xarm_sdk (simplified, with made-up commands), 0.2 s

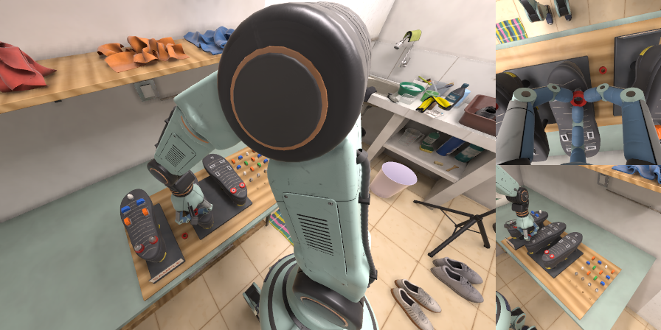R 356 153 166, 0 0 -100, 64 77 0, 19, tips 0 -18 132, 16 9 132, -15 8 132. Base. Camera 35 163 714, 53 -40 -75, -60 -80 0
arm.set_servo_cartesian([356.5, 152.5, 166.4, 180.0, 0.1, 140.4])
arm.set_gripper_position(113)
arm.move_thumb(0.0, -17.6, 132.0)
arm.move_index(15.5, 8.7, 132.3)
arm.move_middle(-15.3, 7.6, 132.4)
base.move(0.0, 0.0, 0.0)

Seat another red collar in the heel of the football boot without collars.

arm.set_servo_cartesian([356.2, 152.1, 160.6, 180.0, 0.1, 140.4])
arm.set_gripper_position(24)
arm.move_thumb(0.0, -15.9, 130.5)
arm.move_index(12.3, 6.0, 130.3)
arm.move_middle(-11.8, 5.5, 130.6)
base.move(-0.2, -0.2, 0.0)
